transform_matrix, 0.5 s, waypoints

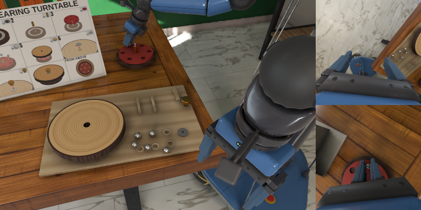R 363 -581 55, 21 -43 -88, -90 -44 0, 17. L 553 158 211, 10 -9 -99, 9 -99 10, 94. Base. Camera 760 265 584, -38 -60 -70, -84 55 -1
right matrix: 0.388 -0.898 0.208 0.363 -0.787 -0.440 -0.433 -0.581 0.480 0.004 -0.877 0.055; gripper: 0.017
left matrix: 0.991 0.086 0.101 0.553 0.095 -0.992 -0.088 0.158 0.093 0.097 -0.991 0.211; gripper: 0.094
base: 0.000 0.000 0.000

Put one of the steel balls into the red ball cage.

right matrix: 0.382 -0.900 0.208 0.363 -0.785 -0.436 -0.440 -0.580 0.487 0.005 -0.873 0.051; gripper: 0.032
